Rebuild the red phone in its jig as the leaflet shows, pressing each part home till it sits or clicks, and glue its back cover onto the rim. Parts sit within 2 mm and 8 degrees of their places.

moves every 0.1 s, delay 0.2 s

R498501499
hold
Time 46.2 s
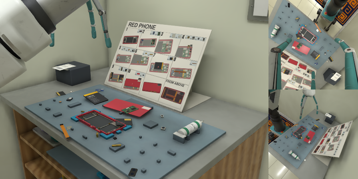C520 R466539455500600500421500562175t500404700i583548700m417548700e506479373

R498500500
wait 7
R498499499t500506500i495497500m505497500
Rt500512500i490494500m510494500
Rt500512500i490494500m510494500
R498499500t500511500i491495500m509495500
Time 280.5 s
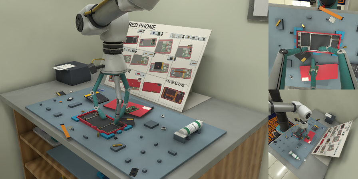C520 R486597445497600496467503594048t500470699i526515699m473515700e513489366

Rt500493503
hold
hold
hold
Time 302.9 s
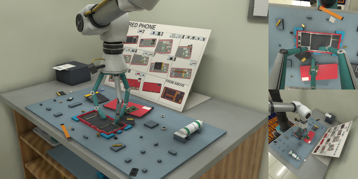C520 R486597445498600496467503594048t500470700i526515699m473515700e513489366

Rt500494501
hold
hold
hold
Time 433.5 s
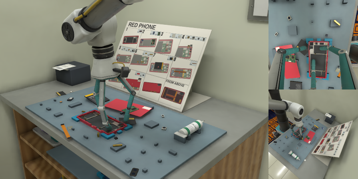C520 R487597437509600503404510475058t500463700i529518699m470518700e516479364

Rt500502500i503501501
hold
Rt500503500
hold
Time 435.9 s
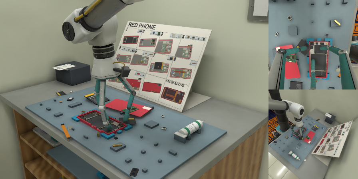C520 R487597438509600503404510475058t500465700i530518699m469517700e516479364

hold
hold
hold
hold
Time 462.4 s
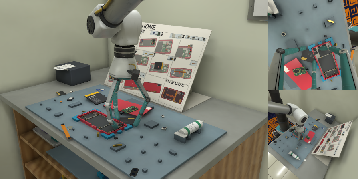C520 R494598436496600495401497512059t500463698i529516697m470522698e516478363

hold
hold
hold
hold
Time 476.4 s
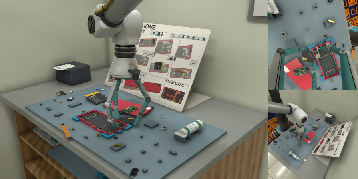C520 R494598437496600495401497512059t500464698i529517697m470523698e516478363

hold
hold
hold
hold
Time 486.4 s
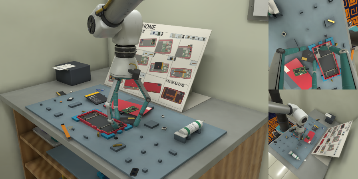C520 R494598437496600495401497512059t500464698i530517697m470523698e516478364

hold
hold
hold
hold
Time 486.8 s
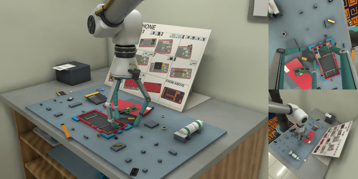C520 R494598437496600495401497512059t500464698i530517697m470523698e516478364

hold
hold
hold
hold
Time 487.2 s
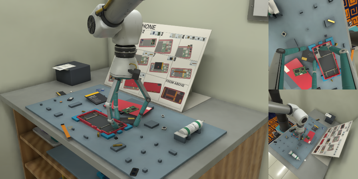C520 R494598437496600495401497512059t500464698i530517697m470523698e516478364

hold
hold
hold
hold
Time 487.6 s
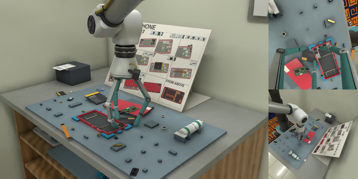C520 R494598437496600495401497512059t500464698i530517697m470523698e516478364

hold
hold
hold
hold
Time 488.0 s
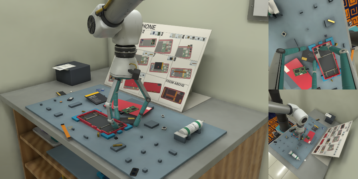C520 R494598437496600495401497512059t500464698i530517697m470523698e516478364

hold
hold
hold
hold
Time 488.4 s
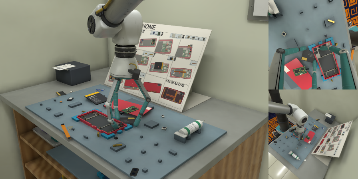C520 R494598437496600495401497512059t500464698i530517697m470523698e516478364

hold
hold
hold
hold
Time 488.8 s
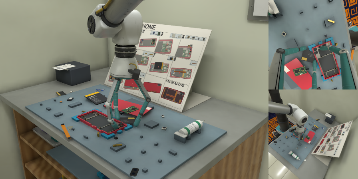C520 R494598437496600495401497512059t500464698i530517697m470523698e516478364

hold
hold
hold
hold
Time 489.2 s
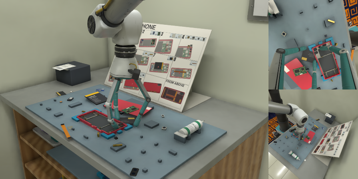C520 R494598437496600495401497512059t500464698i530517697m470523698e516478364

hold
hold
hold
hold
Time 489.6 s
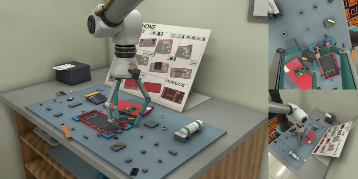C520 R494598437496600495401497512059t500464698i530517697m470523698e516478364

hold
hold
hold
hold
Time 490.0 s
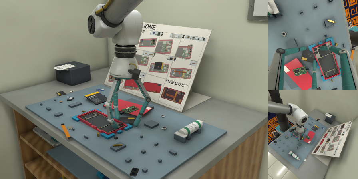C520 R494598437496600495401497512059t500464698i530517697m470523698e516478364

hold
hold
hold
hold
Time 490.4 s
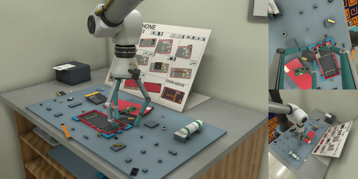C520 R494598437496600495401497512059t500464698i530517697m470523698e516478364

hold
hold
hold
hold
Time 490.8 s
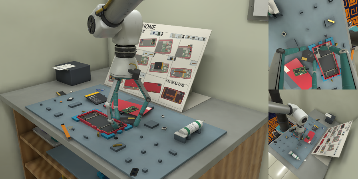C520 R494598437496600495401497512059t500464698i530517697m470523698e516478364

hold
hold
hold
hold
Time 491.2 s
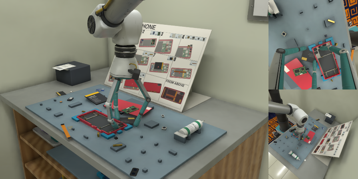C520 R494598437496600495401497512059t500464698i530517697m470523698e516478364

hold
hold
hold
hold
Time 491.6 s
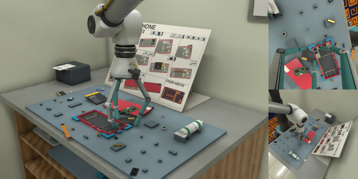C520 R494598437496600495401497512059t500464698i530517697m470523698e516478364

hold
hold
hold
hold
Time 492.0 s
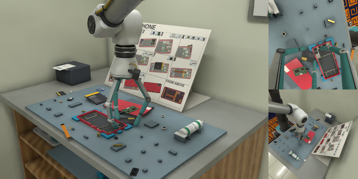C520 R494598437496600495401497512059t500464698i530517697m470523698e516478364

hold
hold
hold
hold
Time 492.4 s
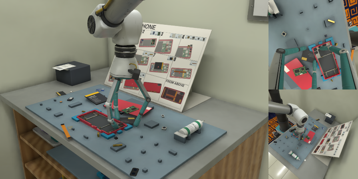C520 R494598437496600495401497512059t500464698i530517697m471523698e516478364

hold
hold
hold
hold
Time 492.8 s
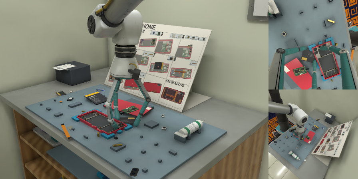C520 R494598437496600495401497512059t500464698i530517697m471523698e516478364

hold
hold
hold
hold
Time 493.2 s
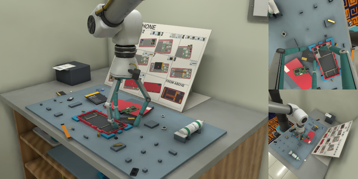C520 R494598437496600495401497512059t500464698i530517697m471523698e516478364

hold
hold
hold
hold
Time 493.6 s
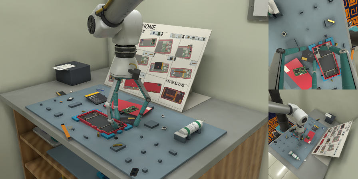C520 R494598437496600495401497512059t500464698i530517697m471523698e516478364

hold
hold
hold
hold
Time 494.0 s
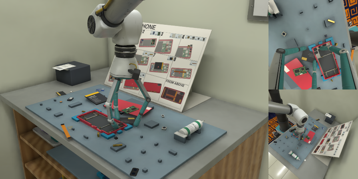C520 R494598437496600495401497512059t500464698i530517697m471523698e516478364

hold
hold
hold
hold
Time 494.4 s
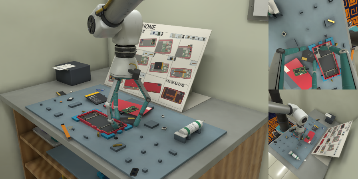C520 R494598437496600495401497512059t500464698i530517697m471523698e516478364

hold
hold
hold
hold
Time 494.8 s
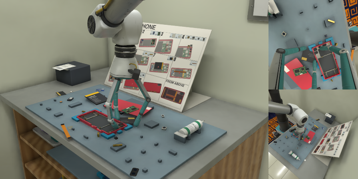C520 R494598437496600495401497512059t500464698i530517697m471523698e516478364

hold
hold
hold
hold
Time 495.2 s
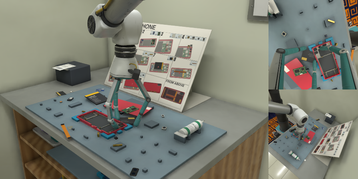C520 R494598437496600495401497512059t500464698i530517697m471523698e516478364

hold
hold
hold
hold
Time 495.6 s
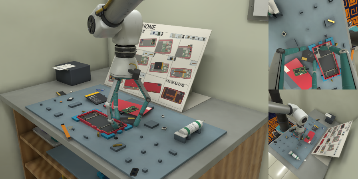C520 R494598437496600495401497512059t500464698i530517697m471523698e516478364

hold
hold
hold
hold
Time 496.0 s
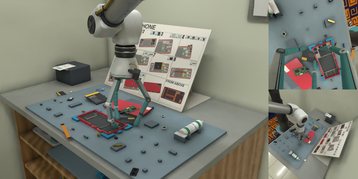C520 R494598437496600495401497512059t500464698i530517697m471523698e516478364

hold
hold
hold
hold
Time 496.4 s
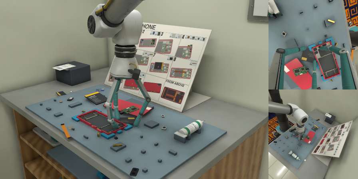C520 R494598437496600495401497512059t500464698i530517697m471523698e516478364

hold
hold
hold
hold
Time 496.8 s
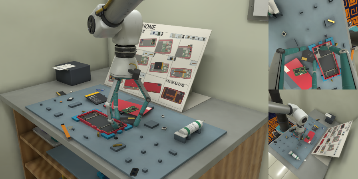C520 R494598437496600495401497512059t500464698i530517697m471523698e516478364

hold
hold
hold
hold
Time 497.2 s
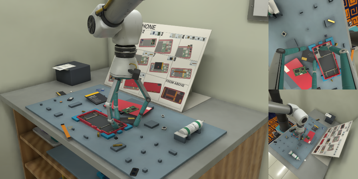C520 R494598437496600495401497512059t500464698i530517697m471523698e516478364

hold
hold
hold
hold
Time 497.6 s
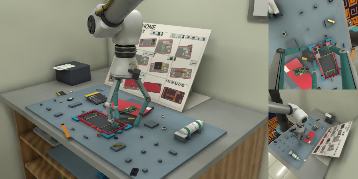C520 R494598437496600495401497512059t500464698i530517697m471523698e516478364

hold
hold
hold
hold
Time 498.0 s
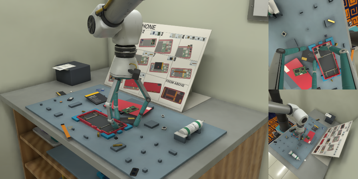C520 R494598437496600495401497512059t500464698i530517697m471523698e516478364

hold
hold
hold
hold
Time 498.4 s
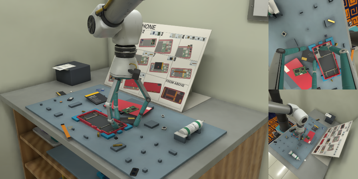C520 R494598437496600495401497512059t500464698i530517697m471523698e516478364

hold
hold
hold
hold
